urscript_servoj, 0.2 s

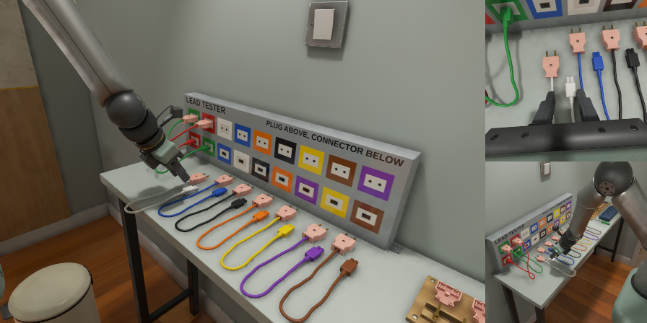R joints -41 36 -41 132 -49 -21 65, 525 33 59, 53 0 -85, -1 -100 0, 35. Torso joints 531. Camera 155 -543 403, 66 63 -41, 70 -71 4
servoj([-0.7216, 0.6314, -0.7204, 2.3112, -0.8523, -0.3742, 1.1292])
rq_move(175)
set_torso([0.531])

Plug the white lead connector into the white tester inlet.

servoj([-0.7227, 0.6919, -0.7384, 2.3145, -0.8076, -0.4324, 1.1092])
